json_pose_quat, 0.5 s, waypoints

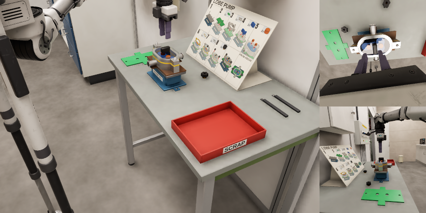R 711 -176 207, 1 0 -100, -23 -97 0, 32. Camera -76 -941 633, 56 58 -58, 70 -71 -3
{"arm": {"position": [0.711, -0.176, 0.207], "rotation": [0.001, -0.993, 0.116, -0.002], "gripper": 0.032}}

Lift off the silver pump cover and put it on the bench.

{"arm": {"position": [0.705, -0.181, 0.141], "rotation": [0.001, -0.985, 0.171, 0.001]}}
